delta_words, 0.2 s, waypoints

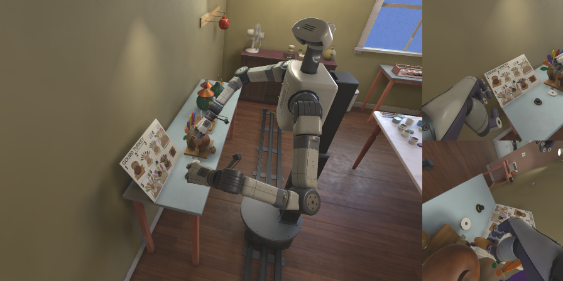R -54 873 1105, -49 86 9, -23 -3 -97, 0, tips 15 40 124, 23 56 125, 7 56 125, -10 43 56, -22 42 51. L -30 682 618, -15 88 44, 86 34 -38, 13, tips 17 -27 106, 18 -66 108, 7 -44 74, -10 -41 66, -21 -39 60. Base. Camera 1708, 2 63 78, 100 -4 0

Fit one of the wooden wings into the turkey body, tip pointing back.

R down 4 away 2 tipaway 0 close 1t502515494i498492497m499494497r500499500l500500500 L left 1 tipaway 0 open 1t500501501m500500500r500500499l499500499 B500501500
